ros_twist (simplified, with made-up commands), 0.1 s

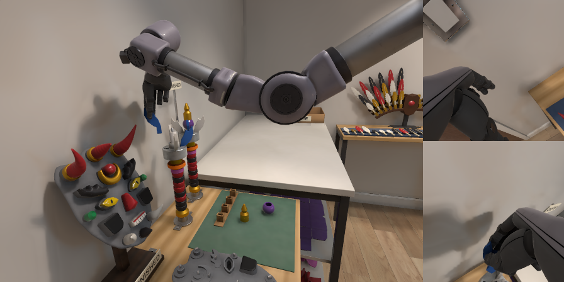R 715 -292 385, 16 9 -98, 59 -80 3, 3, tips 15 39 124, 21 57 125, 5 56 125, -12 43 56, -28 40 50. L 593 425 282, 0 0 -100, -100 0 0, 96, tips 15 12 123, 26 -105 124, 5 -106 125, -16 -106 122, -40 -102 103. Base. Camera 307 264 500, 35 -89 -30, -94 -34 -6

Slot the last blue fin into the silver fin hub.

right_twist: {linear: {x: -0.037, y: 0.007, z: -0.109}, angular: {x: 0.00, y: -0.02, z: 0.06}}
right_gripper: {position: 0.000}
right_thumb: {thumb_x: 0.000, thumb_y: 0.000, thumb_z: 0.000}
right_index: {index_x: 0.000, index_y: 0.000, index_z: 0.000}
right_middle: {middle_x: 0.000, middle_y: 0.000, middle_z: 0.000}
right_ring: {ring_x: 0.000, ring_y: 0.000, ring_z: 0.000}
right_little: {little_x: 0.000, little_y: 0.000, little_z: 0.000}
left_twist: {linear: {x: 0.000, y: 0.000, z: 0.000}, angular: {x: 0.00, y: 0.00, z: 0.00}}
left_gripper: {position: 0.096}
left_thumb: {thumb_x: 0.000, thumb_y: 0.000, thumb_z: 0.000}
left_index: {index_x: 0.000, index_y: 0.000, index_z: 0.000}
left_middle: {middle_x: 0.000, middle_y: 0.000, middle_z: 0.000}
left_ring: {ring_x: 0.000, ring_y: 0.000, ring_z: 0.000}
left_little: {little_x: 0.000, little_y: 0.000, little_z: 0.000}
cmd_vel: {linear: {x: 0.000, y: 0.000}, angular: {z: 0.00}}
